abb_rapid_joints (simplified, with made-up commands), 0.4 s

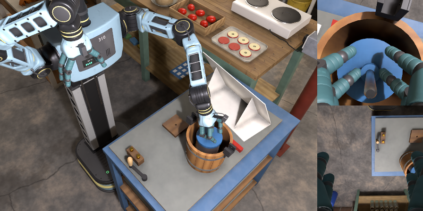R joints -22 147 65 83 -38 113 138, 372 -176 592, 0 0 -100, 0 100 0, 112, tips 19 -66 131, 19 66 131, -19 66 131, -19 -66 131. L joints 98 23 -112 64 -96 62 -30, 674 183 208, 39 10 -91, 26 -97 0, 39, tips 19 28 131, 19 -27 131, -19 -20 129, -19 20 129. Torso joints 766. Base. Camera 1019 -422 1199, -48 42 -77, 66 75 0
T_ROB_R: MoveAbsJ [-22.5,146.5,65.1,83.0,-37.6,113.0,138.1], v10, fine, tool0;
T_ROB_R: g_MoveTo 111.7;
T_ROB_R: Set_thumb [18.6,-65.8,131.2];
T_ROB_R: Set_index [18.6,65.7,131.2];
T_ROB_R: Set_middle [-18.6,65.7,131.2];
T_ROB_R: Set_ring [-18.6,-65.7,131.2];
T_ROB_L: MoveAbsJ [97.5,23.1,-112.2,63.5,-96.0,62.2,-30.1], v10, fine, tool0;
T_ROB_L: g_MoveTo 38.8;
T_ROB_L: Set_thumb [18.8,28.1,131.3];
T_ROB_L: Set_index [18.6,-26.9,131.2];
T_ROB_L: Set_middle [-18.6,-20.4,129.2];
T_ROB_L: Set_ring [-18.6,20.2,129.4];
Set_torso [765.9];
Set_base [0.0,0.0,0.0];

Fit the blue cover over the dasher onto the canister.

T_ROB_R: MoveAbsJ [-22.4,146.5,65.1,83.1,-37.6,113.0,138.1], v10, fine, tool0;
T_ROB_L: MoveAbsJ [98.0,23.1,-112.1,63.6,-95.7,62.7,-30.3], v10, fine, tool0;
T_ROB_L: g_MoveTo 41.8;
T_ROB_L: Set_thumb [19.1,29.1,131.2];
T_ROB_L: Set_index [18.6,-28.6,131.0];
T_ROB_L: Set_middle [-18.6,-17.8,127.3];
T_ROB_L: Set_ring [-18.6,17.3,127.6];
Set_base [-0.2,0.0,0.0];
